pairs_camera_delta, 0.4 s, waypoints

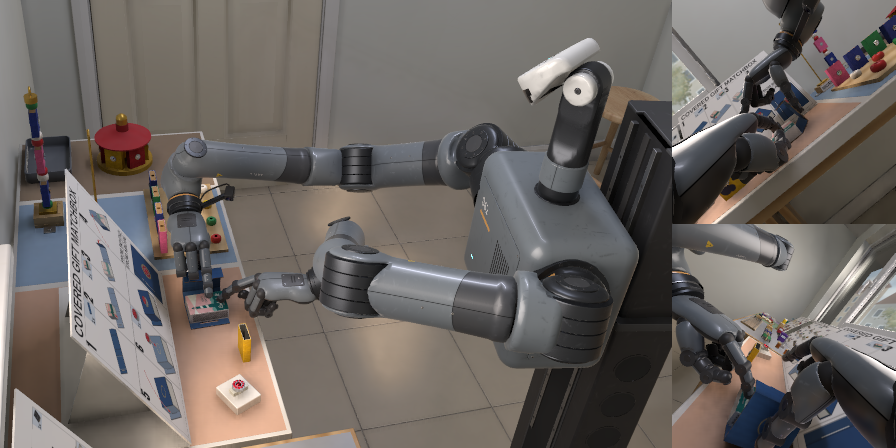R -246 111 1470, 7 99 15, 17 14 -98, 73, tips 17 -15 121, 29 105 124, 6 44 75, -13 40 67. L -160 170 1514, -57 70 42, 81 39 44, 0, tips 35 -77 94, 29 -110 120, 6 -40 64, -13 -38 59. Base. Camera 1781, 8 -81 -58

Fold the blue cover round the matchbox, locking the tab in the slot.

R: position x=-5 y=-15 z=+6 rotation rx=+0.3 ry=+0.1 rz=+0.0 grip=-3 thumb thumb_x=+0 thumb_y=+4 thumb_z=+1 index index_x=+0 index_y=-1 index_z=+0 middle middle_x=+0 middle_y=+0 middle_z=+1 ring ring_x=+0 ring_y=+1 ring_z=+0 | L: position x=-7 y=-6 z=-4 rotation rx=-0.5 ry=+1.5 rz=-2.3 index index_x=-3 index_y=+26 index_z=+5 middle middle_x=+0 middle_y=+0 middle_z=+0 ring ring_x=+0 ring_y=+0 ring_z=+0 | base forward=+0 left=+0 turn_left=+0.0
